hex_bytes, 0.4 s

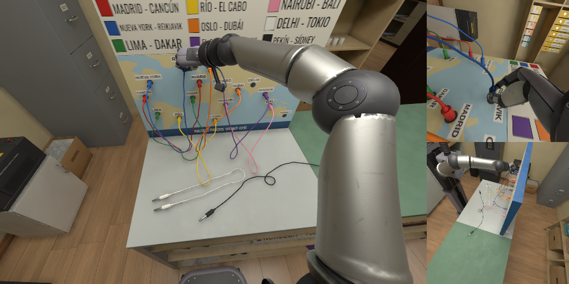R -96 253 553, -26 63 73, -96 -26 -12, 2, tips 14 29 104, 14 50 105, 6 38 53, -9 36 47. Base. Head -6 49. Camera 609, 0 75 66, 100 0 0

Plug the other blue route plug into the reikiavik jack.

7AD7F38607FF7F97FEFFF8008008008008008008008008008008008007FC801801800800
